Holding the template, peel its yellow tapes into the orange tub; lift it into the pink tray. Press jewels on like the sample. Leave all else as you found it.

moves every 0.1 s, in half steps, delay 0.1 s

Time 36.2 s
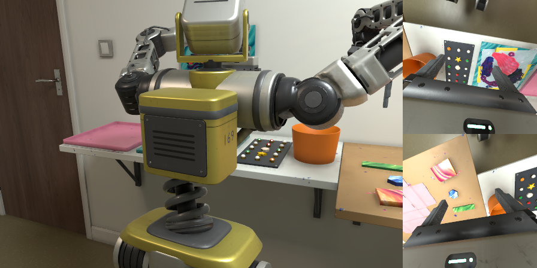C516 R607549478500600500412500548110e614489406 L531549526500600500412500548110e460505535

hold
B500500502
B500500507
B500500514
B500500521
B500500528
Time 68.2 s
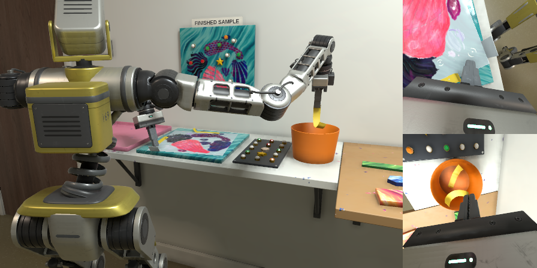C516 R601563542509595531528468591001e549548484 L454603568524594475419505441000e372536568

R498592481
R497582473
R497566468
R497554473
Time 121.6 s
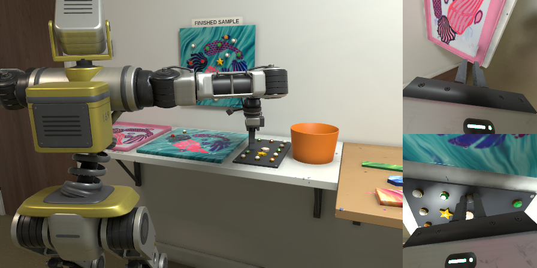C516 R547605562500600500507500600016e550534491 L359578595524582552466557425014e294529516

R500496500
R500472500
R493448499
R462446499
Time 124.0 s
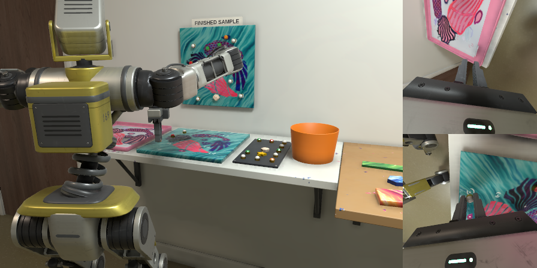C516 R458596563500600500507500600016e523521540 L359578595524582552466557425014e294529516

hold
hold
R500522500
R500542500
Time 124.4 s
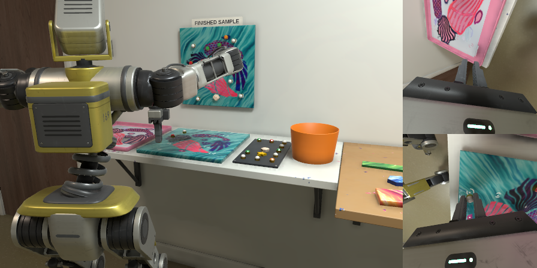C516 R458596563500600500507500600016e523521540 L359578595524582552466557425014e294529516

R500542500
R500526500
R500512500
R500508500
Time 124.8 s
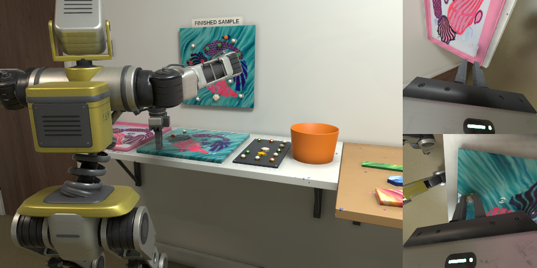C516 R458603563500600500507500600016e523525542 L359578595524582552466557426014e294529516

hold
hold
R500508500500500500514
hold
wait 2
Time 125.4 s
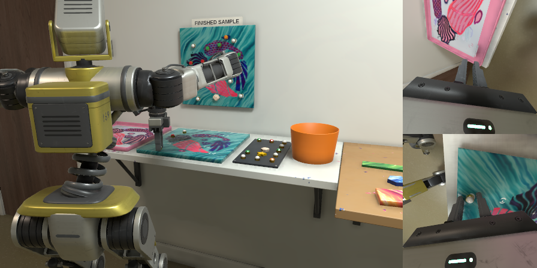C516 R458604563500600500507500600031e522525542 L359578595524582552466557425014e294529516

R500490500
R500466500
R519452494
R551460483
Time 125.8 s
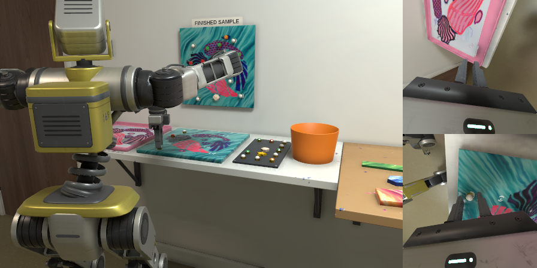C516 R458600563500600500507500600030e523524541 L359578595524582552466557425014e294529516

R580478473e567490428
R593492467e571502416
R596498466e571512402
R597502467e565518396
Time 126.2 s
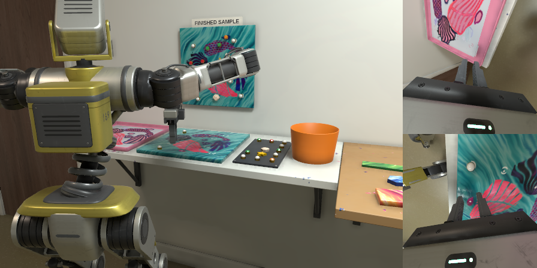C516 R475595557500600500507500600030e535522528 L359577595524582552466557426014e294529516

R597502467
R597500467
R598502465
R599502467
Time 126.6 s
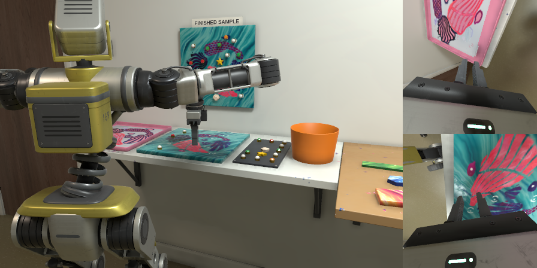C516 R495596550500600501507499600030e547527505 L359578595524582552466557425014e294529516

R599502467
R597502467
R596502466
R596504466
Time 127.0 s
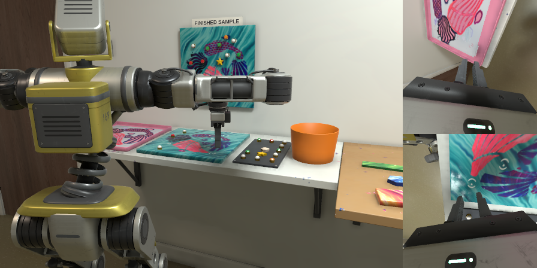C516 R516596543500600501507499600030e550536481 L359578595524582552466557425014e294529516

R590508471e486532436
R576510474
R551512483
R525518492
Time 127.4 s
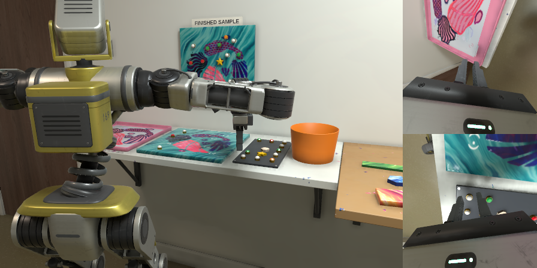C516 R534598537500600501507500600030e548543467 L359578595524582552466557425014e294529516

R506518499
R500512500
R498506501
hold
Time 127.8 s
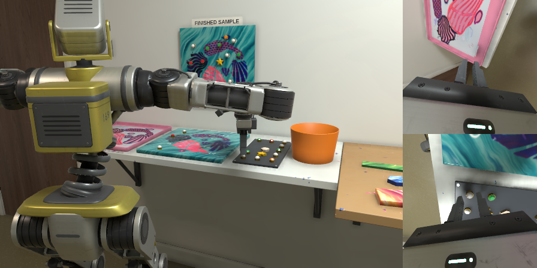C516 R535601536500600500507500600030e547543465 L359578595524582552466557425014e294529516

hold
R500500500
hold
R502508499
R502524499
R502528499
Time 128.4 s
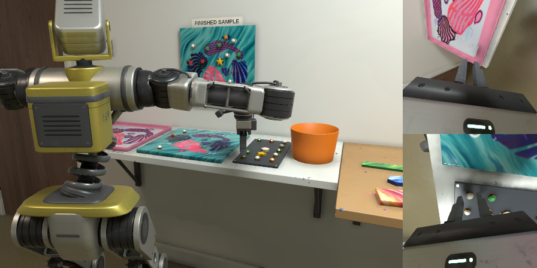C516 R535602536500600500507500600030e547543465 L359578595524582552466557425014e294529516

R500516500
hold
R500500500
hold
R500500500500500500470
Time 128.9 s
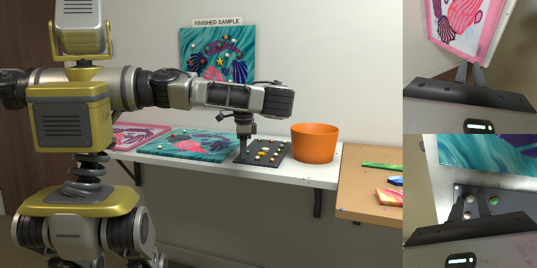C516 R536605536500600500507500600030e547543465 L359578595524582552466557425014e294529516

hold
hold
hold
R500486500
R500462500
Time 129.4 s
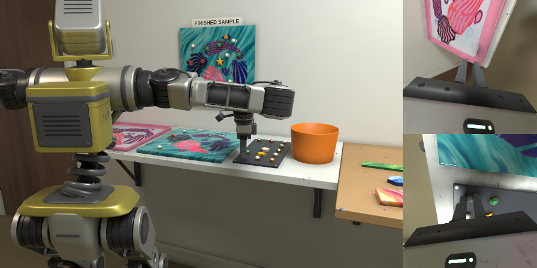C516 R536605536500600500507500600016e547543465 L359578595524582552466557425014e294529516

R484450509
R459452526
R436466543
R420482552
